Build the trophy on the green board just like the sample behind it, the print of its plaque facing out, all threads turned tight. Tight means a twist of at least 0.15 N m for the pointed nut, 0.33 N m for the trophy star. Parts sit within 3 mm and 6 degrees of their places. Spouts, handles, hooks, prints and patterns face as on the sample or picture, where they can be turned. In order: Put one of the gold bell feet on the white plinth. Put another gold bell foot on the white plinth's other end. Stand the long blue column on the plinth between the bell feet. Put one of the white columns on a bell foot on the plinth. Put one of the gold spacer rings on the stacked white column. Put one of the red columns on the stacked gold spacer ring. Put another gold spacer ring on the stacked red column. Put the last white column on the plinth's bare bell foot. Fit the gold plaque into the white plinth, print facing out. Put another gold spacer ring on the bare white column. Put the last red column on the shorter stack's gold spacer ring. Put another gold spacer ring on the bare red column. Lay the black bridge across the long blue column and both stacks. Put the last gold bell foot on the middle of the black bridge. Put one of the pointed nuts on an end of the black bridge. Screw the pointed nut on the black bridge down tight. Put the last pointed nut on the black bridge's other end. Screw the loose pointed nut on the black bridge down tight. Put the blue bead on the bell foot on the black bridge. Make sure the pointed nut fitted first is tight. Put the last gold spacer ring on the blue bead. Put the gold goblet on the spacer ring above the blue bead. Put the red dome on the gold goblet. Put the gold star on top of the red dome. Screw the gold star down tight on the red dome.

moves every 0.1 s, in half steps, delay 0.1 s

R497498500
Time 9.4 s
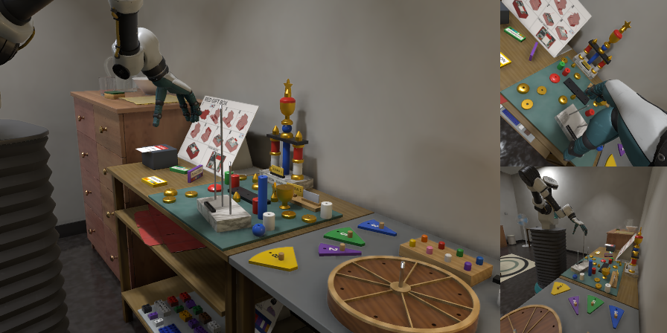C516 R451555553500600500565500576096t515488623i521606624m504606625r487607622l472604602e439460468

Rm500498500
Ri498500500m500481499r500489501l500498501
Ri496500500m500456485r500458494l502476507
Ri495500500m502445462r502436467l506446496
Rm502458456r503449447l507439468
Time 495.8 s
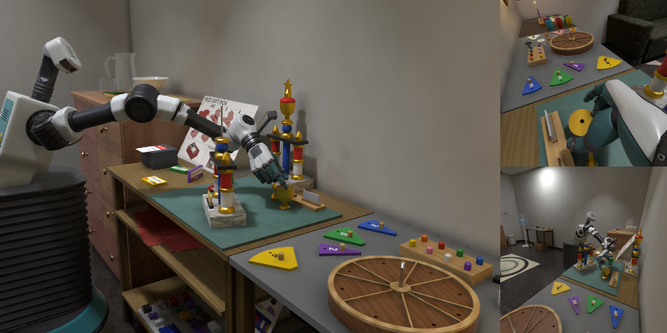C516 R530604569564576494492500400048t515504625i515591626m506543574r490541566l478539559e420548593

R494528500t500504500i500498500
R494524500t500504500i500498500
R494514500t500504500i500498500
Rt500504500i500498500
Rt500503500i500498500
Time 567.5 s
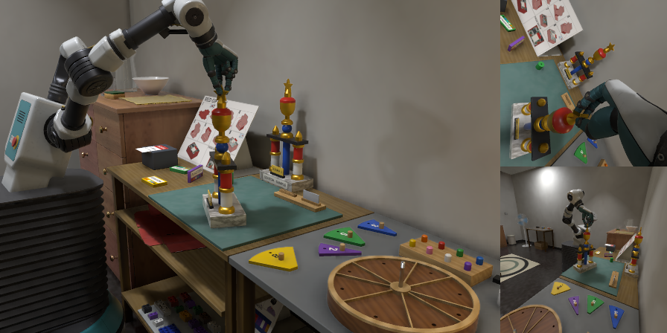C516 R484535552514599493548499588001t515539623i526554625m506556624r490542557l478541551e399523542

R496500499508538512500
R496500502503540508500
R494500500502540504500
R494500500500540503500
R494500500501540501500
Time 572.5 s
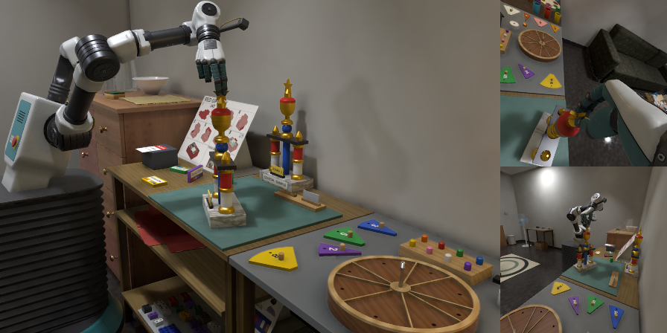C516 R484535552512599500505499400001t517539624i524554625m507555624r490543556l478542551e401513555

R494500500501510493500
hold
hold
Rt507540476i494478488m498483492
R497502500t503522491i497488495m498491497
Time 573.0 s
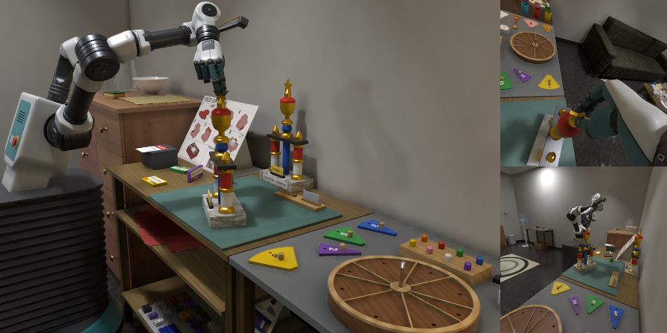C516 R484535552515599500500500400001t516539624i524554625m506555624r490543556l478542551e401513555

Rt501500500i499500500m501500500
Rt501498500i500502500m503502500
Rt500496500i500504500m502504500
R496498502t499490499i501511499m501511500r500499502l500499501
R496494502t499489500i500511500r500500504l501497503
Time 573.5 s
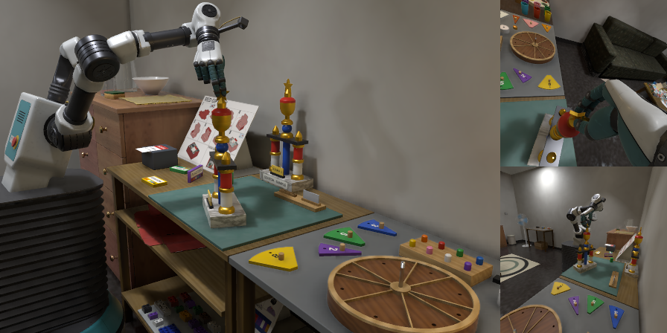C516 R484536552515599500500500400011t516533624i524559625m507561624r490543556l478542551e401514554

R497484500500494503500t499493500i500507500m499506501r500499504l500499504
R500470500500482503500t499498501m499501501r500497504l501498504
R501460499499472504500r500498504l501499506
R501454499499464504500r500498504
R500456500499460504500t500501500i499500500r500500502
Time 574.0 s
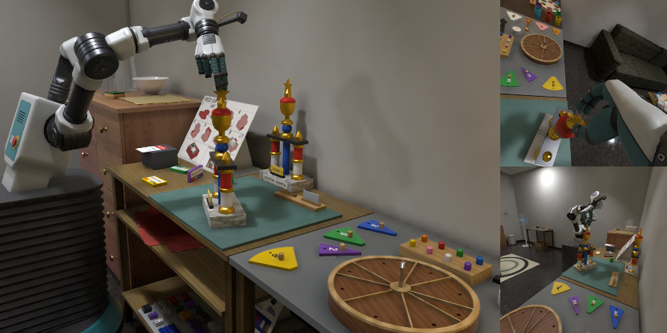C516 R485529552512599502517500401025t515526625i524566625m507566625r490540563l479539558e399512556

R500460500497460506500r500500502
R497466500497460506500
R499470501497460506500r500500502
R497472503497460506500
R497474503497460506500
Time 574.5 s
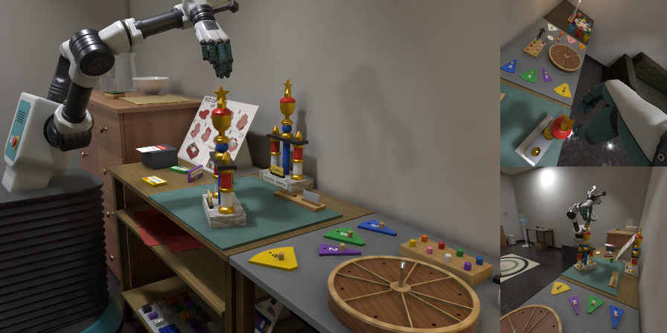C516 R485522552506600503549500413024t515527625i523566625m507566625r490540566l479539559e397510556

R496476502496458504500
R499480501496458504500
R499482501496460504500
R499482501495460506500
R496484502493460504500
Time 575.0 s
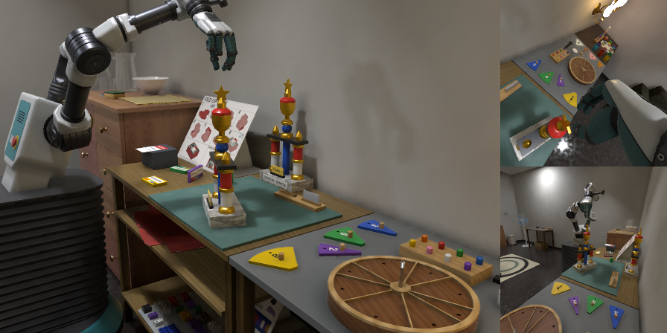C516 R485518553500600500576500435024t515527625i523566625m507566625r490540566l479539559e395509556

R496484502494460503500
R496488502494460503500
R496488502494458503500
R496490502493458502500
R496490502493460502500
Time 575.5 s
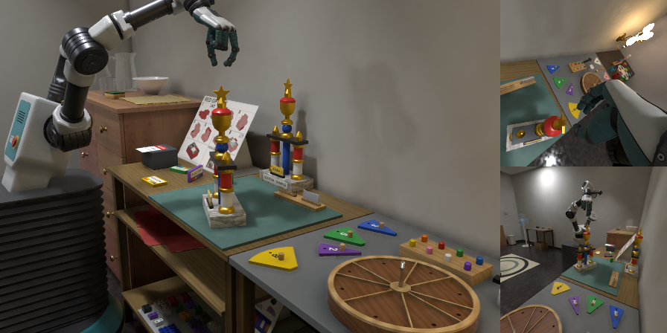C516 R485515553498600494594500465024t515527625i523566625m507566625r490540566l479539559e393509554

R497492500493460502500
R499492501493460502500
R496494502493460499500
R496494502493460499500
R494496500493460499500
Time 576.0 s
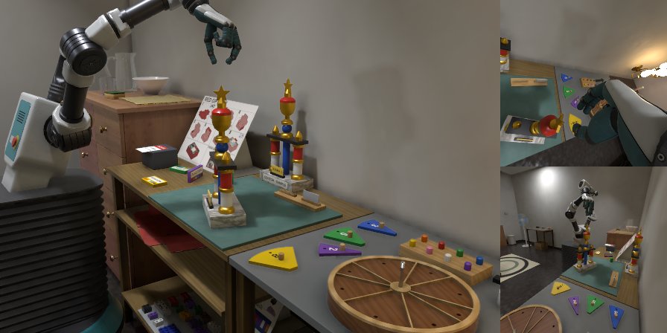C516 R485514553500599488600500498024t515527625i523566625m507566625r490540566l479539559e392510553

R496496502493460499500
R496498502493458499500
R496496502493460499500
R494498500493460499500
R493498502491460497500
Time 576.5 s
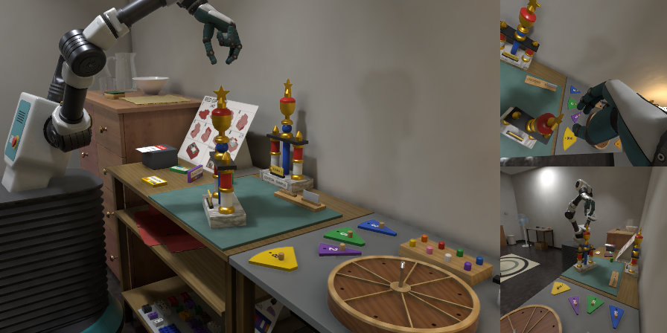C516 R485514553506598483595500532024t515527625i523566625m507566625r490540566l479539559e393510552

R493500502493460496500
R494502500493460496500
R494504500494460495500
R496506502494458495500
R494508500496460496500
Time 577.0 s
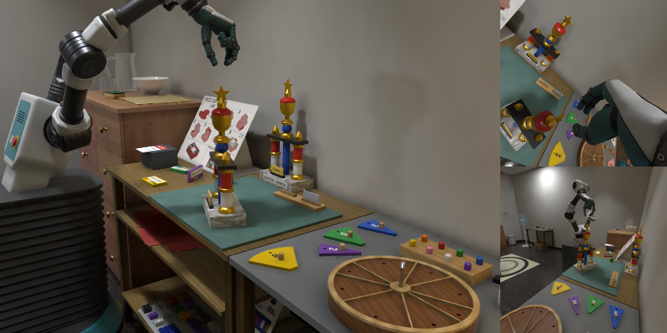C516 R485516553516597481578499562024t515527625i523566625m507566625r490540566l479539559e393512551

R494508500496460496500
R494510500494460495500
R494512500494458495500
R493514499496460493500
R493516499496460493500
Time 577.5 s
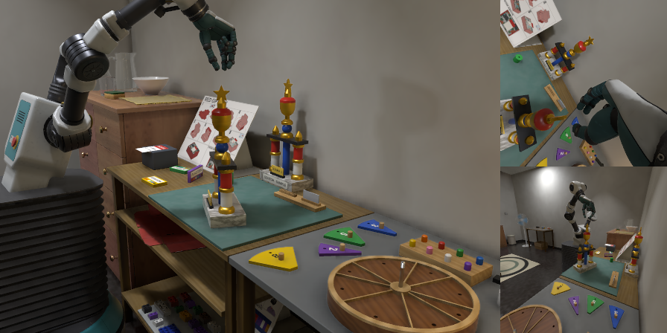C516 R485519553526595484552500585024t515527625i523566625m507566625r490540566l479539559e395514550

R493518499497460492500
R493520499498458493500
R494516500498468496500
R496508499499482499500
R496500502
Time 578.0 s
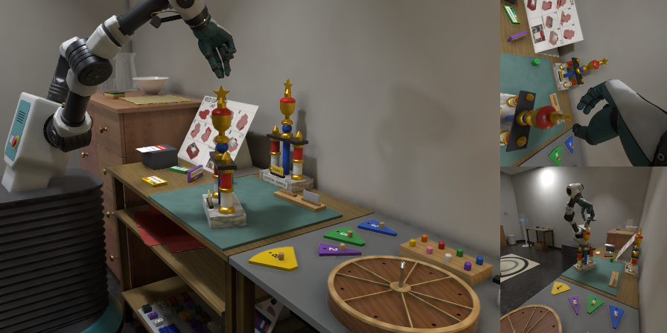C516 R485523552535593491526500596024t515527625i523566625m507566625r490540566l479539559e398516549

R494498500500500500500
hold
hold
R494510500498486496500
R494522500498470493500
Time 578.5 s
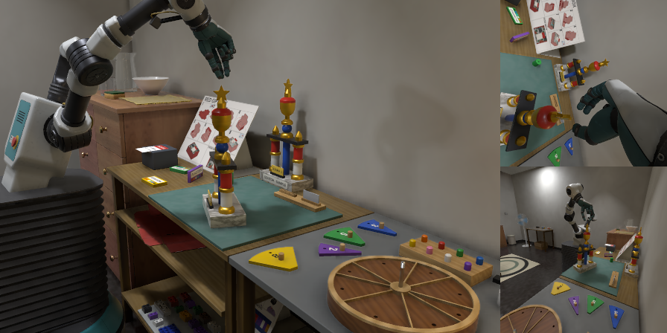C516 R485524552536593491524500597024t515527625i523566625m507566625r490540566l479539559e398516548

R494534497498460493500
R494538497501460493500
R493540499500464494500
R492536500500470494500
R492522500500482497500
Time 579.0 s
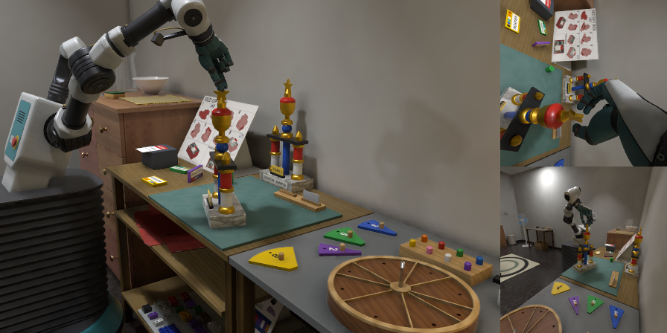C516 R484534552542591503493500600024t515527625i523566625m507566625r490540566l479539559e400522544

hold
R494498500500498500500
hold
R496498502
hold
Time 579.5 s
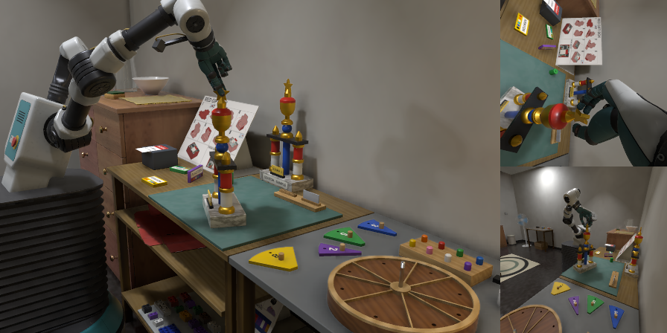C516 R484535552542591505489500599024t515527625i523566625m507566625r490540566l479539559e401523543

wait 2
Rt500506500i500496500m500495500
hold
Rt500506500i500496500m500495500
Rt500506500i500496500m500495500
Rt500505500i500496500m500495500
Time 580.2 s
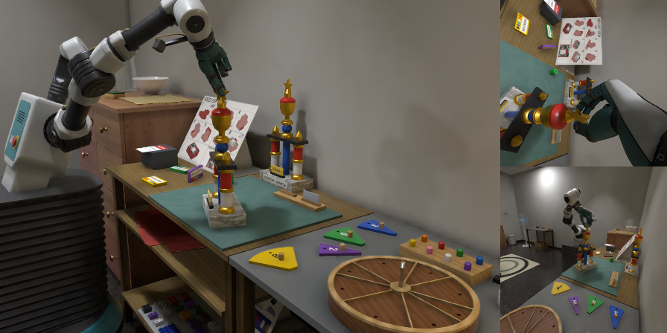C516 R484535552542591505489500599013t515533625i523562625m507561625r490540566l479539559e401523543

Rt500505500i500496500m500495500
Rt500505500i500496500m500495500
Rt500506499i500496500m500500499
Rt500503499i500499500m499498499
Rt501518493i499492497m499490495r500501498l500500499
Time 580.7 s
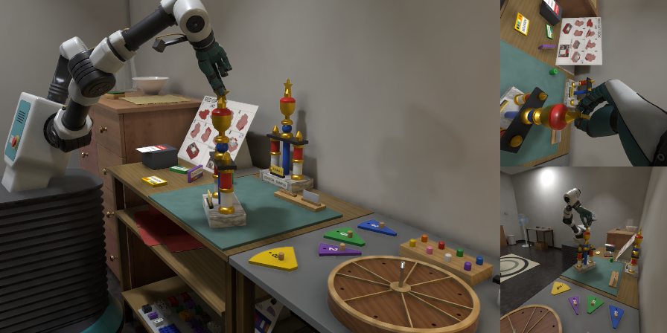C516 R484535552542591505489500599004t515538625i524558626m506558626r490540566l479539559e401523543

Rt504533483i497484493m498482491r500500497l500500497
Rt506542474i496479489m498477487l501500497
R496496502500502500500r500500497
Rr500500497l501501497
R496496502500504500500t506540475
R496494502500506503500i498479490r500500497
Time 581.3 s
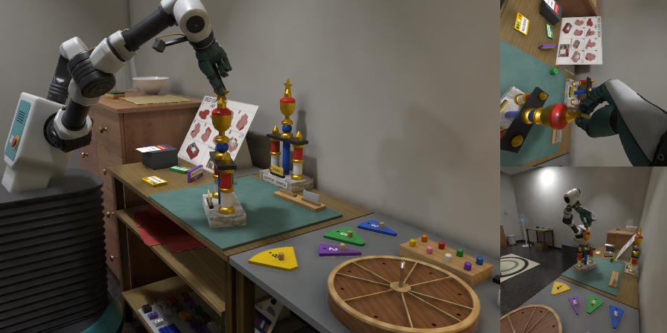C516 R484535552542591504490500599001t515541624i521557625m506556625r490540561l479539555e400523543

R496494502500506503500r500501497l500500498
R496496502500506503500
R496496502499510504500
R497496503499518510500r500501498l500501498
R497496503500526514500
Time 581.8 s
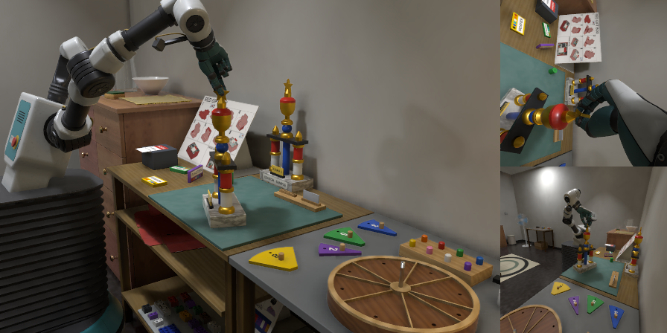C516 R484535552539592501496500600001t515541624i524556625m507557625r490541558l479540553e400523543

R497496503502532515500
R497498503502534515500i496481491r499501499l500501499
R499498504501536517500
R499498501503536517500
R499500501505536515500
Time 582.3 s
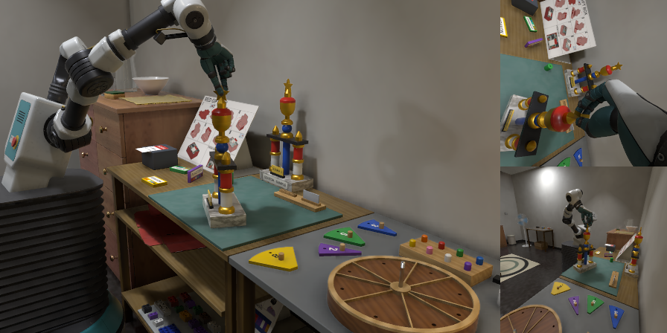C516 R484535552526596494523500597001t514540624i525554624m507556625r490542556l478542551e399522543

R499500501506536517500t509542475i495484492r500501499
R500500500506536517500
R500500500508536515500
R499500499508536512500
R499500499506536511500
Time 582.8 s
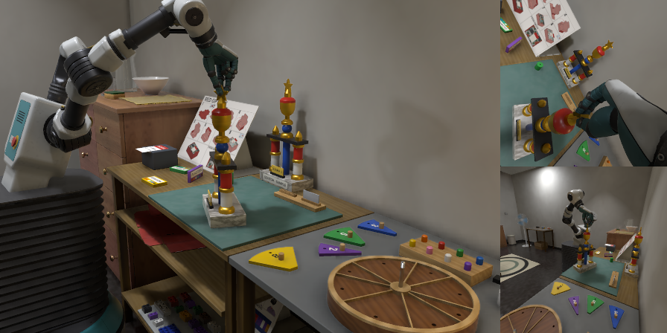C516 R484535553512599494551499586001t513539624i522554624m507557625r490543556l478542550e398523542

R499500499503538508500
R497500500502530504500
R497500500501518501500
Rt511542474
hold
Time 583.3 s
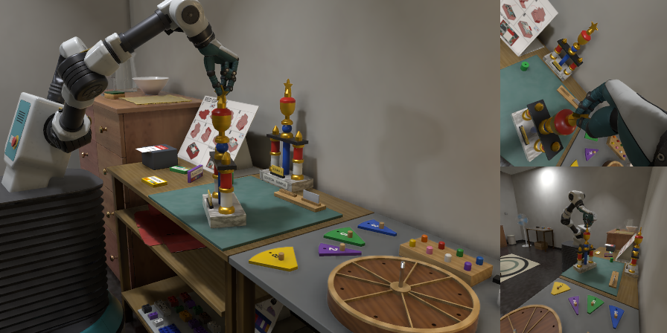C516 R484535553507600494569499572001t512540624i522554624m507557625r490543556l478542550e396525538

hold
R497500500500512500500
R497500500500524500500
R496502499500534503500
R497502500500538503500t513542474m498476487
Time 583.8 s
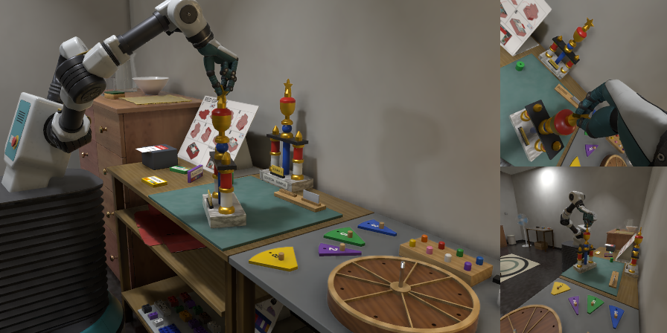C516 R484535553507600493576499565001t512540624i522553624m507558625r490543556l478542550e395528536

R497502500500542503500
R497502500501542501500
R497502500501542501500
R496502499501540501500
R496500499501528501500t515542474
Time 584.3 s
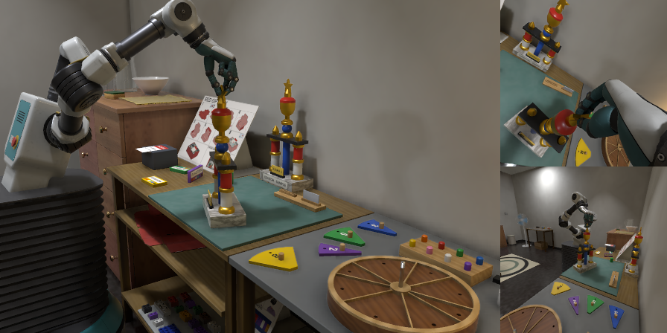C516 R484535553504600492593499536001t511540624i522553624m506558625r490543556l478542550e395532532

hold
hold
hold
R496502499500510503500
R496502499500520503500t516543473m498474486
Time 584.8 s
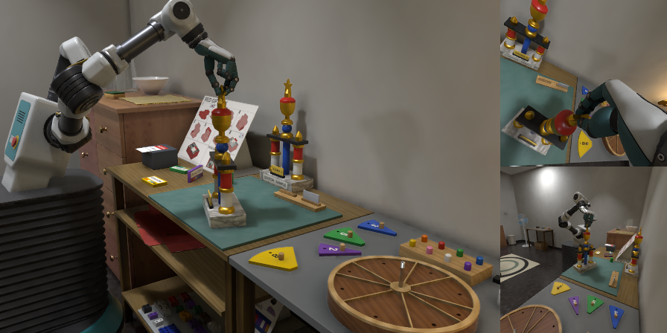C516 R484535553504600492596498528001t511540624i522553624m506559625r490543556l478542550e395532532

R496502499500530503500
R496502499500534503500
R496502499500536503500
R496502499500536503500t518543473i498486493m497473485
R496502499501538501500
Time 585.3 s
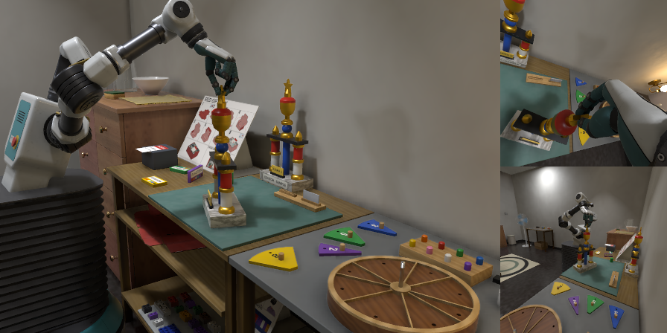C516 R484535553502600491600499504001t510540624i522552623m508559625r490543556l478542550e395531533

R496502499503536503500
R496502499503524503500
Rt519543472i497488494m497474486
R496502499500504503500
hold
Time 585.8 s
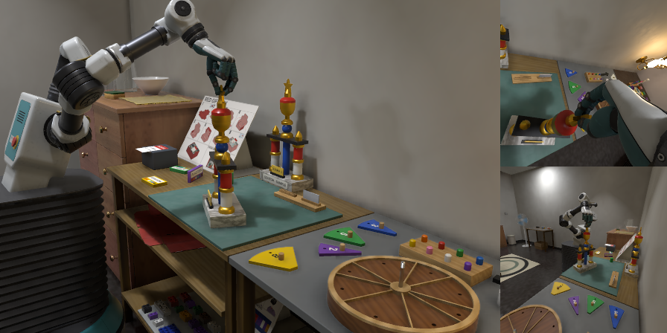C516 R484535553500600492599498485000t510540624i524550623m508560625r490543556l478542550e395530534

Rt520543472m497472485
R496502499501508501500
R496504499501518501500
R496504499501530501500m497471484
R496504499502538504500m498473485
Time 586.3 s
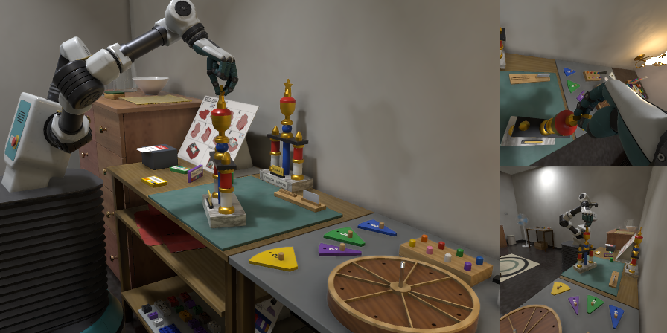C516 R484535553500600492598498479000t510540624i525550623m507560625r490543556l478542550e395529535

R496504499502542504500
R496504499503544503500
R496504499501538501500
hold
hold
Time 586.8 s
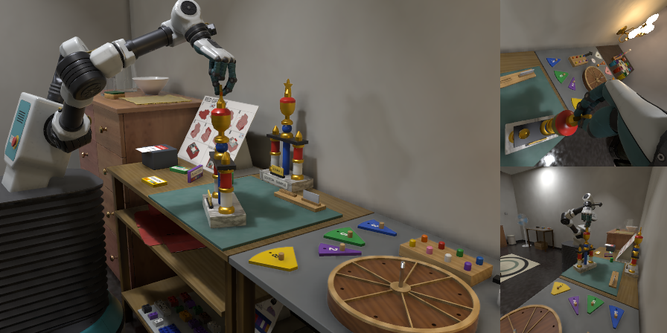C516 R485535553498600493587498451000t509540624i524549622m507561625r490543556l478542550e396523540

hold
Rt513524490i498495498m499485494
Rt500501500i500501500m500499500
Rt500498500i500502500m500502500
Rt500496500i501504500m499504500
Rt503488499i502512501m499509500r500499502l500499501
Rt506483500i502520502m499514500r500498506l501498505
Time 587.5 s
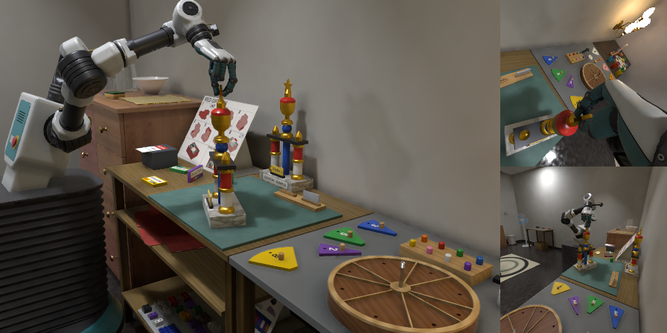C516 R485536553497600493586499449007t508536624i525552623m508565626r490543556l478542550e396524540

Rt505488500i500515502m499513499r500499504l500499504
Rt504495501i498508502m499503500r500497504l501498504
R497496500t502501501m500494500r500499505l500499504
Rl501499504
Rt501501500m500495500l500501503
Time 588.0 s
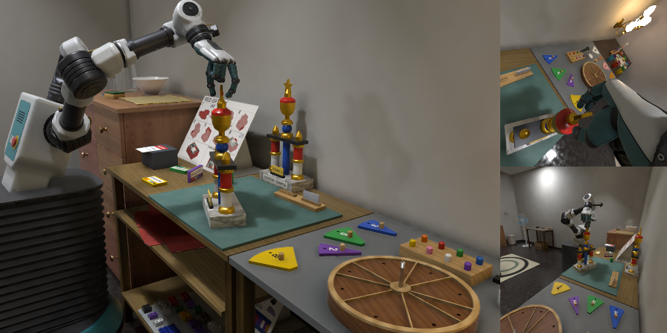C516 R484536553497600493586499449032t514524625i524569626m506572626r490539563l478539557e396524540

Rr500500502l501500502
Rr500500501l500500501
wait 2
Rt500488500i500512500m500512500
Rt500485500i500515500m500515500
hold
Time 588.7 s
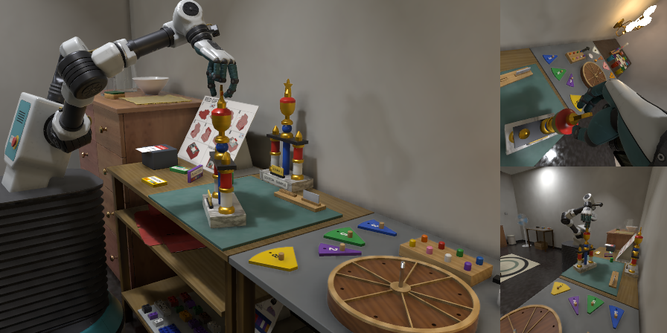C516 R484536553497600493586499449041t515519625i524575626m506575626r490540566l478539560e396524540

hold
hold
hold
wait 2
R496480496
R492456488
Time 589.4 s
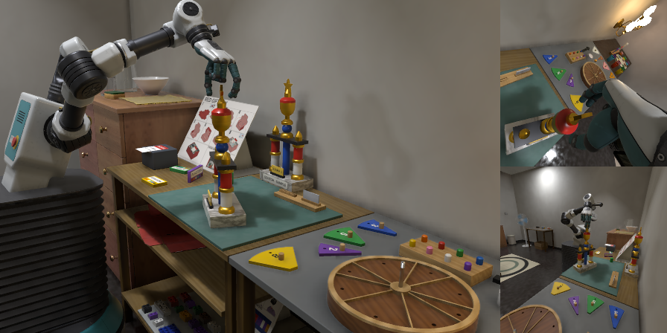C516 R484535553497600493586500449059t515509624i524584626m506584626r490540566l478539560e396523540

R485438484500498500500
R476438488500496500500
R458452499500492500500
R438470511500486500500
R416484520500478500500
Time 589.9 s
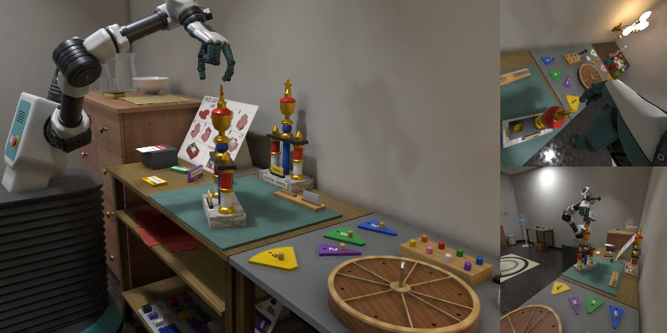C516 R477524551497600493588500453059t515509624i524584626m506584626r490540566l478539560e389517542

R400492527500474500500
R392494531500474500500
R389496533500472500500
R396496532500474500500
R409496527501478501500
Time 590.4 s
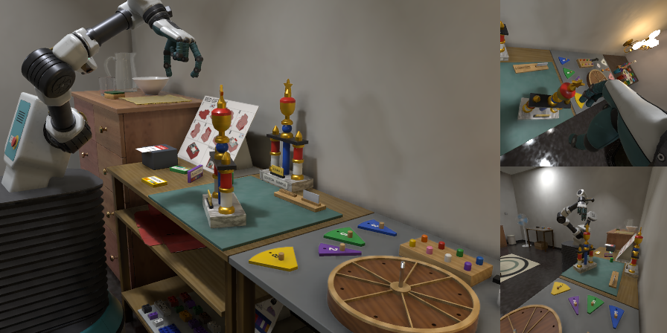C516 R455523557499600492596499472059t515509624i524584626m506584626r490540566l478539560e378522533

R436496519501484501500
R468496511
hold
hold
R497496500
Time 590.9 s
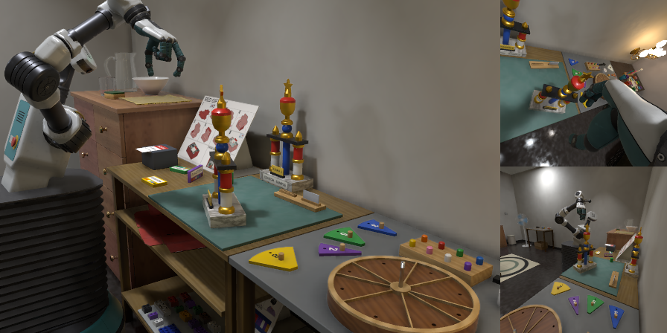C516 R445523561499600493598499481059t515509624i524584626m506584626r490540566l478539560e369524530

hold
hold
hold
R497494500
hold
hold
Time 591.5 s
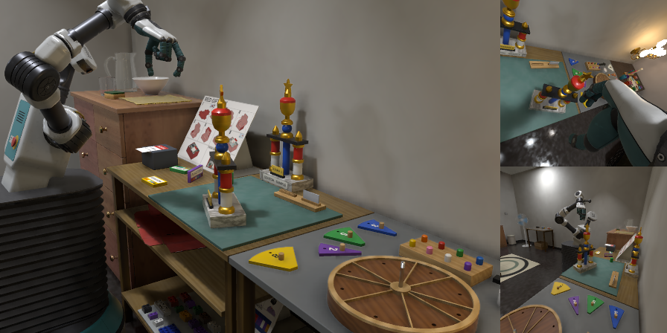C516 R445523560499600493598500481059t515509624i524584626m506584626r490540566l478539560e369524530

R496496502
hold
hold
hold
hold
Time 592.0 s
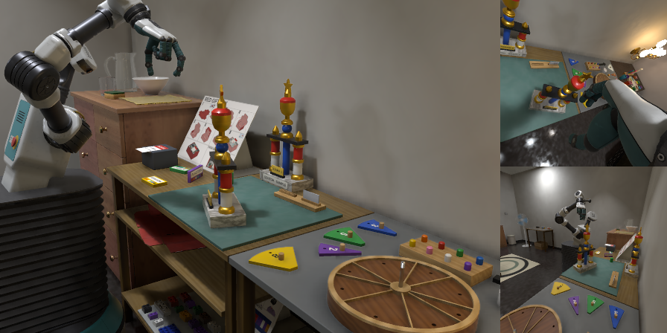C516 R445523560499600493598500481059t515509624i524584626m506584626r490540566l478539560e369524530

hold
hold
hold
hold
hold
